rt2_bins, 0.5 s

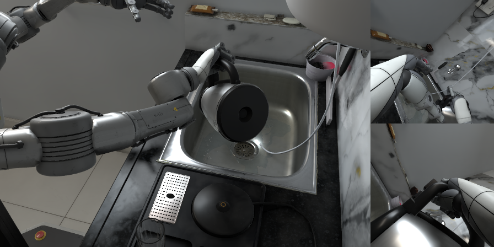R 655 442 230, 76 42 -49, -4 78 62, 0, tips 25 81 121, 25 86 104, 6 47 70, -12 41 69. L 394 527 342, 82 -53 -23, -51 -85 13, 104, tips 9 10 133, 25 -112 135, 6 -113 135, -11 -113 131. Camera 759 -405 809, -21 71 -68, 96 27 -1

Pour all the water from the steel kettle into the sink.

0 128 128 127 127 127 128 255 128 128 128 128 128 128 128 128 127 128 128 127 128 128 128 128 128 128 0 128 128 128 128 128 128 128 128 128 128 128 128
